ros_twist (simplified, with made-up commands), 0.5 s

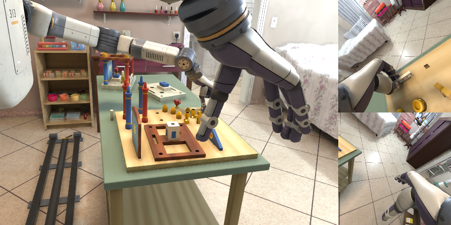R 484 -419 287, 0 0 -100, 100 0 0, 96, tips 15 -12 123, 21 106 124, 4 106 125, -13 107 122, -28 104 102. L 738 256 49, 0 0 -100, -100 0 0, 6, tips 15 -36 125, 24 -57 126, 7 -56 126, -10 -40 66, -22 -39 59. Base. Camera 294 -704 439, 26 89 -38, 96 -26 5

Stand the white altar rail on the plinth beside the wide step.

right_twist: {linear: {x: 0.000, y: 0.000, z: 0.000}, angular: {x: 0.00, y: 0.00, z: 0.00}}
right_gripper: {position: 0.096}
right_thumb: {thumb_x: 0.000, thumb_y: 0.000, thumb_z: 0.000}
right_index: {index_x: 0.000, index_y: 0.000, index_z: 0.000}
right_middle: {middle_x: 0.000, middle_y: 0.000, middle_z: 0.000}
right_ring: {ring_x: 0.000, ring_y: 0.000, ring_z: 0.000}
right_little: {little_x: 0.000, little_y: 0.000, little_z: 0.000}
left_twist: {linear: {x: -0.010, y: 0.017, z: 0.054}, angular: {x: 0.00, y: 0.00, z: 0.03}}
left_gripper: {position: 0.000}
left_thumb: {thumb_x: 0.000, thumb_y: -0.004, thumb_z: -0.002}
left_index: {index_x: 0.000, index_y: 0.005, index_z: -0.001}
left_middle: {middle_x: 0.000, middle_y: 0.005, middle_z: -0.002}
left_ring: {ring_x: 0.000, ring_y: 0.000, ring_z: -0.004}
left_little: {little_x: 0.001, little_y: -0.001, little_z: -0.004}
cmd_vel: {linear: {x: 0.000, y: 0.000}, angular: {z: 0.000}}
